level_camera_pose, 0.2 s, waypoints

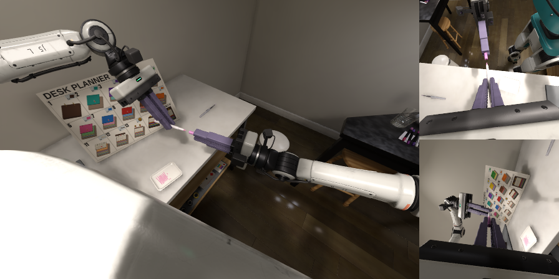R -35 345 290, -91 0 41, 0 100 0, 9. L -134 341 335, 46 86 -20, -40 0 -92, 8. Base. Head 24 52. Camera 1345, 0 78 62, 100 0 0
R491586322409500541500600500009 L467585334546586480460500408008 B500500500 E500500

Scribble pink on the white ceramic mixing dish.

R490586323408502540502600499000 L466585334546586480460500408000
